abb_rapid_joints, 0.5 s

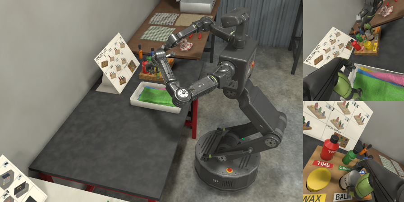R joints 102 15 -101 84 -115 78 -96, 587 -29 96, 1 0 -100, 98 -20 1, 40, tips 15 18 124, 24 73 126, 6 74 125, -10 42 56, -22 42 51. L joints 82 69 -57 109 91 -78 6, 468 284 178, 1 0 -100, -83 55 -1, 61, tips 15 -9 124, 24 -85 125, 7 -85 125, -10 -40 66, -22 -39 59. Torso joints 338. Base. Camera -356 1647 1206, 42 -67 -61, -87 -49 -6
T_ROB_R: MoveAbsJ [102.4,15.3,-101.1,83.9,-114.9,77.8,-95.6], vmax, fine, tool0;
T_ROB_R: g_MoveTo 40.2;
T_ROB_R: Set_thumb [15.3,18.2,124.2];
T_ROB_R: Set_index [23.7,73.1,125.6];
T_ROB_R: Set_middle [6.4,73.7,125.4];
T_ROB_R: Set_ring [-10.4,42.2,56.0];
T_ROB_R: Set_little [-22.1,42.1,50.9];
T_ROB_L: MoveAbsJ [81.7,68.7,-56.8,108.9,91.1,-77.9,6.3], vmax, fine, tool0;
T_ROB_L: g_MoveTo 60.6;
T_ROB_L: Set_thumb [15.2,-9.1,124.3];
T_ROB_L: Set_index [24.1,-84.5,125.4];
T_ROB_L: Set_middle [6.8,-84.8,125.3];
T_ROB_L: Set_ring [-9.8,-40.1,65.7];
T_ROB_L: Set_little [-21.8,-38.9,59.2];
Set_torso [338.2];
Set_base [0.0,0.0,0.0];

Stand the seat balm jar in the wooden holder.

T_ROB_R: MoveAbsJ [101.5,15.3,-101.7,84.2,-115.8,77.2,-94.7], vmax, fine, tool0;
T_ROB_R: g_MoveTo 25.2;
T_ROB_R: Set_thumb [17.2,33.1,121.2];
T_ROB_R: Set_index [22.8,65.5,124.3];
T_ROB_R: Set_middle [6.3,66.2,123.4];
T_ROB_R: Set_ring [-10.6,42.3,55.8];
T_ROB_R: Set_little [-21.7,42.1,50.8];
T_ROB_L: g_MoveTo 60.7;
T_ROB_L: Set_thumb [15.2,-8.8,124.3];
T_ROB_L: Set_index [24.1,-84.7,125.4];
T_ROB_L: Set_middle [6.7,-84.9,125.3];
T_ROB_L: Set_ring [-9.8,-40.1,65.8];
T_ROB_L: Set_little [-21.6,-38.9,59.3];
Set_base [0.1,0.1,0.0];
